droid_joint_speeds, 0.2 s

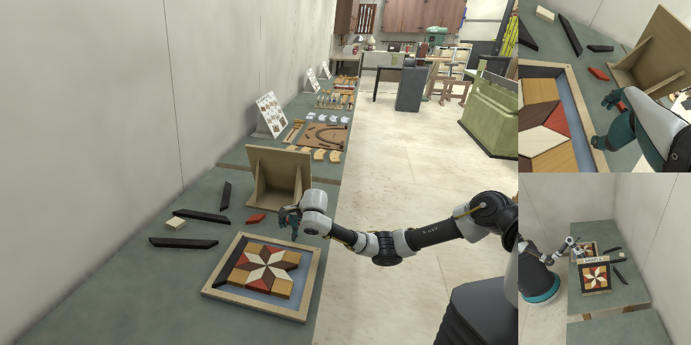R joints 39 31 94 -11 -108 61, 503 -523 69, 2 -8 -100, 20 -98 8, 62, tips 15 8 124, 24 85 126, 6 85 126, -10 40 66, -21 39 60. Torso joints 224. Base. Camera 812 349 745, -20 -88 -43, -98 21 1

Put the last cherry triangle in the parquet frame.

[0.08, 0.34, -0.44, 0.23, -0.07, 0.48, 0.35, 0.000, 0.000, 0.000, 0.000, 0.000, 0.000, 0.000, 0.000, 0.000, 0.000, 0.000, 0.000, 0.000, 0.000, 0.000, 0.000, 0.000, 0.000, 0.00]
